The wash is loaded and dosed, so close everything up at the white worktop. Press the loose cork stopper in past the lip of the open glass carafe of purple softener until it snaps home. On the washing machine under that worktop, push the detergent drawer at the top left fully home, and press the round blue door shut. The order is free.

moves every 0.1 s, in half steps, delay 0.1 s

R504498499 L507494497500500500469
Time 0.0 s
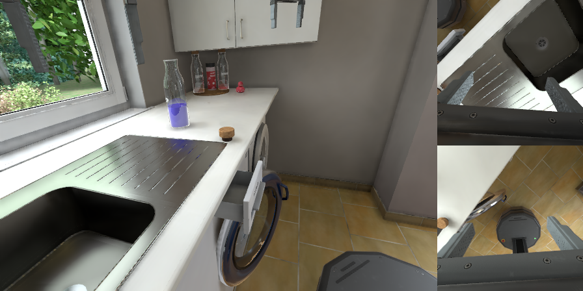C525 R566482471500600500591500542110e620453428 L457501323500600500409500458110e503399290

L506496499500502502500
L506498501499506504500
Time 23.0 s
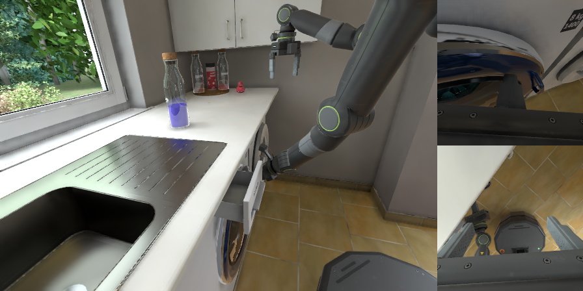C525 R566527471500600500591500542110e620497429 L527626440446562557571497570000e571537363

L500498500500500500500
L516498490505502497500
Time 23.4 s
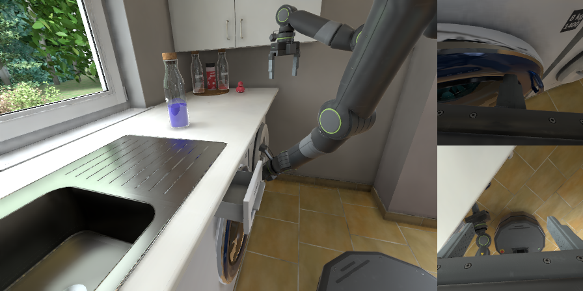C525 R565528471500600500591500542110e620498428 L527626439446561558571496570000e572538360

R507496495 L530506415507500495500
L526506401507498497500
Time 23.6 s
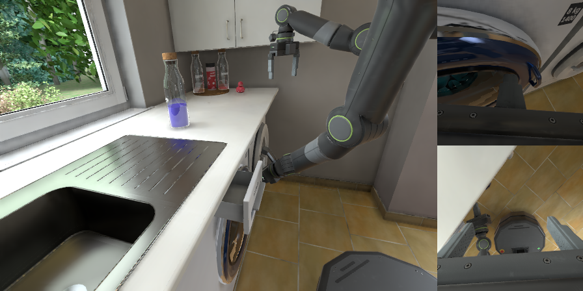C525 R565527471500600500591500542110e619498428 L531627434449561560572492569000e576541352

R504500499 L521502396504494499500
L515496395502492500500
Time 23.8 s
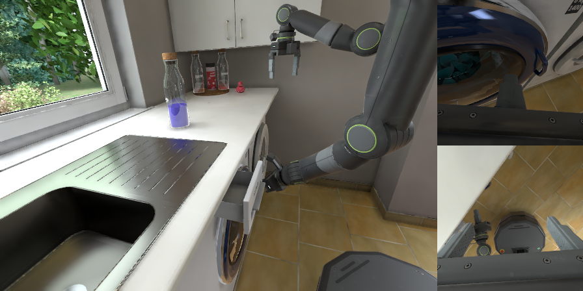C525 R566527470500600500591500542110e620498428 L534628423450561561571489569000e580542342

L513486397502492500500
L511474398502492502500
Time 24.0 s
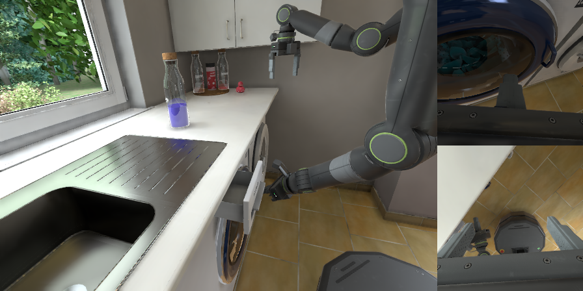C525 R566527470500600500591500542110e620498428 L535628412448561560569489571000e584542332

R502498498 L508464400503490507500
L506454404503490508500
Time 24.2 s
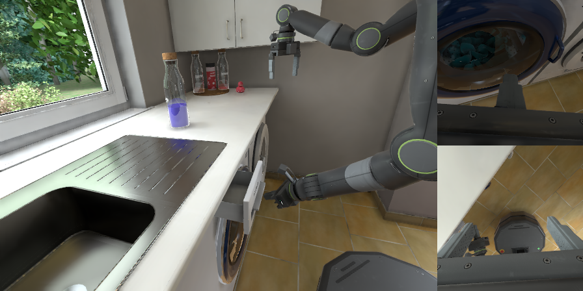C525 R566527471500600500591500542110e620498428 L536626400446560559567488573000e589541321

L503444408503490508500
L500436413503490508500
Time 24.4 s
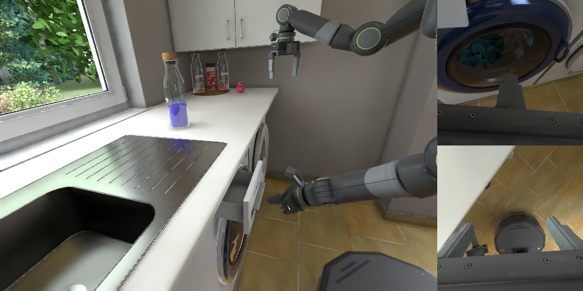C525 R566527471500600500591500542110e620498428 L537621389442558557565490576000e595538312

L498430417503490510500
L493426422504488513500
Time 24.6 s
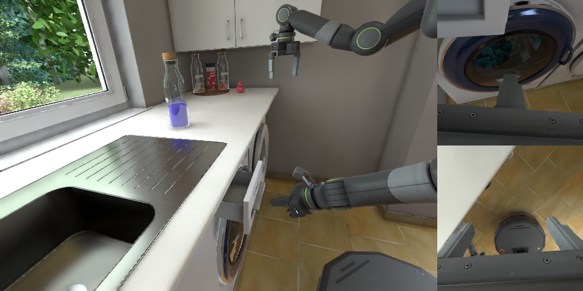C525 R566527471500600500591500542110e620498428 L537614380438556556562491578000e600534303

L487422425504484513500
L477420432504482515500
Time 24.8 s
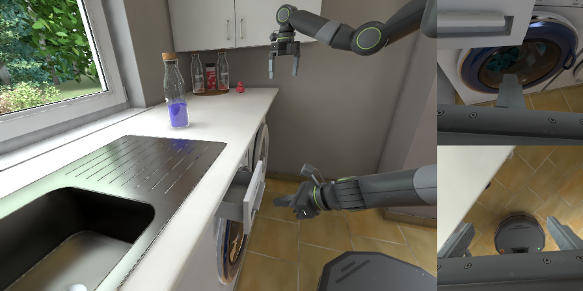C525 R566527471500600500591500542110e620498428 L536606371434552554559492580000e605530296

L472424441504480517500
L473446460500476514500
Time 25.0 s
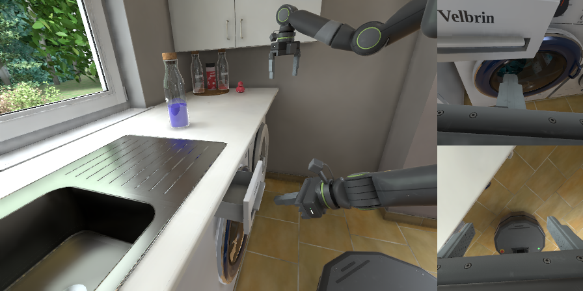C525 R566527471500600500591500542110e620498428 L534597363428548550554494584000e608526290

L481470477498476512500
L491488493499482510500
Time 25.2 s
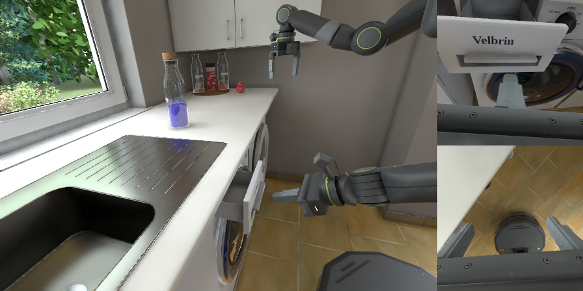C525 R566527470500600500591500542110e620498428 L531591358422544543547496588000e610523288

L498498500499488506500
L500500500499494504500
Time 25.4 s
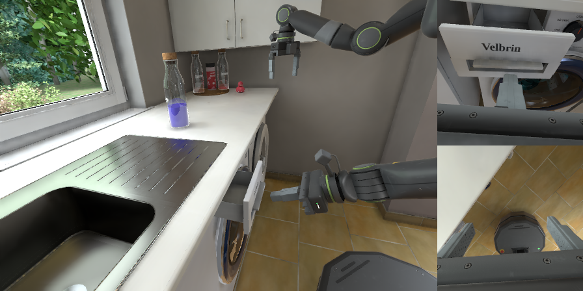C525 R566527471500600500591500542110e620498428 L530590357417542537540498592000e611524290

hold
hold
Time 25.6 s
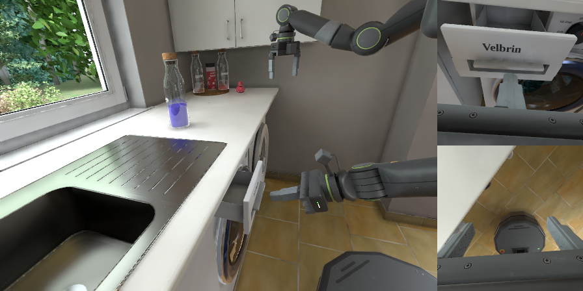C525 R566527471500600500591500542110e620498428 L529590357416541535538499593000e612525291

hold
hold
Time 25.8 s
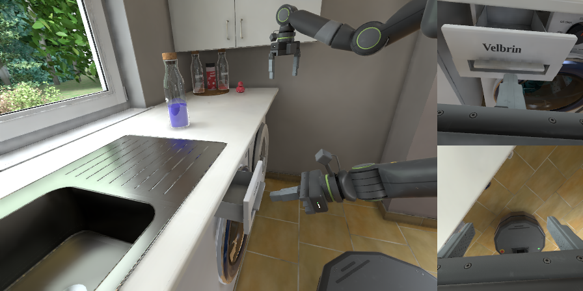C525 R566527471500600500591500542110e620498428 L529590357416541535538499593000e612525291

hold
L504498501
hold
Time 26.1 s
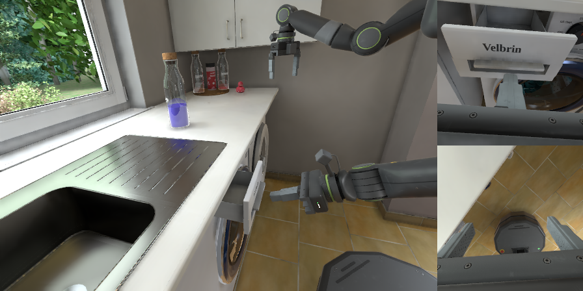C525 R566527471500600500591500542110e620498428 L529590357416541535538499593000e612525291

hold
hold
L490500503
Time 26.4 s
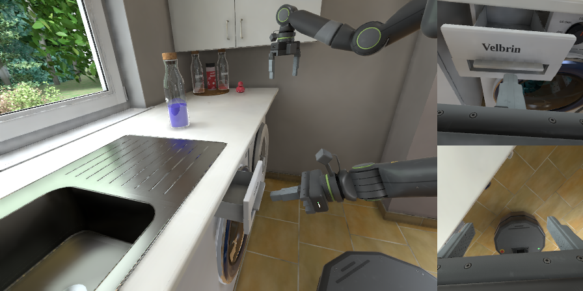C525 R566527471500600500591500542110e620498428 L530590357416541535538499593000e612525291

L477500507501500504500
L466500511503500507500
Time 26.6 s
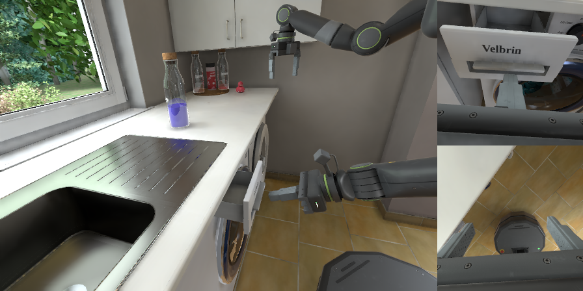C525 R566527471500600500591500542110e620498428 L528590358415540535538499593000e611525291

L458498514505498507500
L449498517505498509500
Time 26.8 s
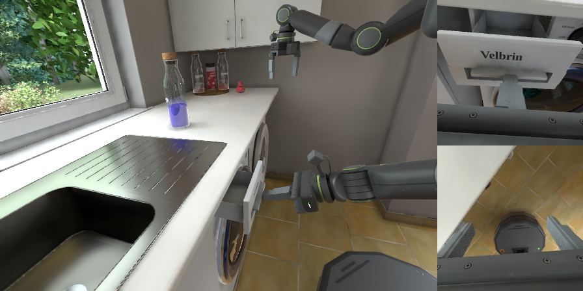C525 R566527471500600500591500542110e620498428 L524590359414538535538499593000e607527291

L440498522505500511500
L432498524504500513500
